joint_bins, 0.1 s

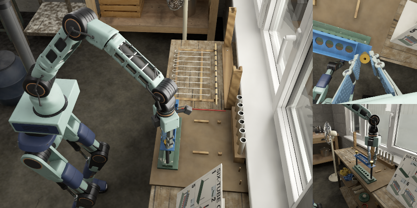R joints -3 35 -25 90 17 58 121, 553 -136 1001, 1 0 -100, 52 -85 0, 26. Torso joints 385. Base. Camera 637 -850 2017, -11 66 -74, 99 12 -4

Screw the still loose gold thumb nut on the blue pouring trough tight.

122 129 119 129 134 128 162 25 128 128 128 128
